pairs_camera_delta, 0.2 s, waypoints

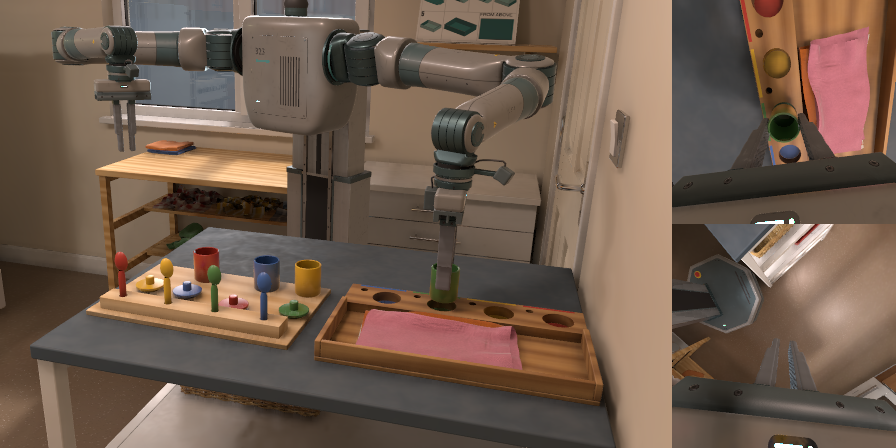R -536 -200 1616, -3 95 30, -89 11 -45, 16. L 192 93 1119, -3 95 31, -25 29 -92, 49. Base. Camera 505, 3 -95 -30

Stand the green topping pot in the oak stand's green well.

R: position x=+0 y=+0 z=+0 rotation rx=-0.1 ry=+0.0 rz=-0.1 | L: position x=-1 y=+1 z=+1 grip=-4 | base forward=+0 left=+0 turn_left=+0.0
